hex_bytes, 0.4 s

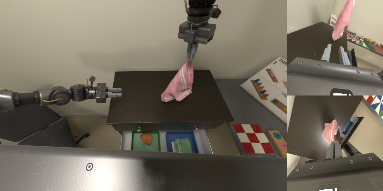R 197 299 388, 13 98 -14, 69 -19 -70, 2. L -136 514 354, 97 19 15, 17 -13 -98, 26. Base. Camera 1050, 0 84 54, 100 0 0

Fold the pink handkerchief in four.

59F7F377886480B7D9FEF8198548D17E28C88FFC3E800800800
